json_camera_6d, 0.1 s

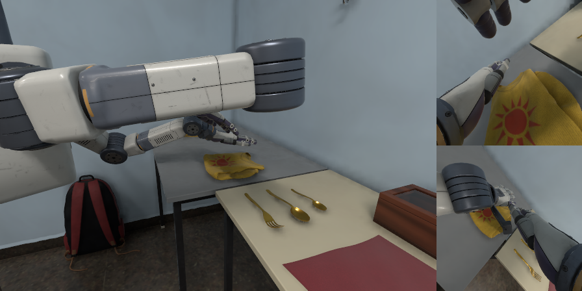R -31 -10 716, 0 95 31, 77 -20 60, 28, tips 56 104 75, 26 141 100, 4 153 102, -17 142 100, -39 120 89. L 68 46 896, 33 86 40, -88 43 -20, 29, tips 56 -104 74, 27 -143 97, 4 -153 102, -18 -145 98, -40 -123 85. Camera 1142, 0 -95 -31
{"right": {"position": [-0.031, -0.010, 0.716], "rotation": [-0.634, -0.237, 0.737, 0.774, -0.198, 0.602], "gripper": 0.028, "thumb": [0.056, 0.104, 0.075], "index": [0.026, 0.141, 0.100], "middle": [0.004, 0.153, 0.102], "ring": [-0.017, 0.142, 0.100], "little": [-0.039, 0.120, 0.089]}, "left": {"position": [0.068, 0.046, 0.896], "rotation": [0.345, 0.281, -0.895, -0.879, 0.431, -0.204], "gripper": 0.029, "thumb": [0.056, -0.104, 0.074], "index": [0.027, -0.143, 0.097], "middle": [0.004, -0.153, 0.102], "ring": [-0.018, -0.145, 0.098], "little": [-0.040, -0.123, 0.085]}}

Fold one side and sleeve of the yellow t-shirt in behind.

{"right": {"position": [-0.031, -0.010, 0.716], "rotation": [-0.634, -0.237, 0.737, 0.774, -0.198, 0.602], "gripper": 0.028, "thumb": [0.056, 0.104, 0.075], "index": [0.026, 0.141, 0.100], "middle": [0.004, 0.153, 0.102], "ring": [-0.017, 0.142, 0.101], "little": [-0.038, 0.120, 0.089]}, "left": {"position": [0.065, 0.025, 0.908], "rotation": [0.336, 0.284, -0.898, -0.890, 0.407, -0.204], "gripper": 0.029, "thumb": [0.056, -0.104, 0.074], "index": [0.027, -0.144, 0.097], "middle": [0.004, -0.153, 0.102], "ring": [-0.018, -0.145, 0.098], "little": [-0.040, -0.123, 0.084]}}
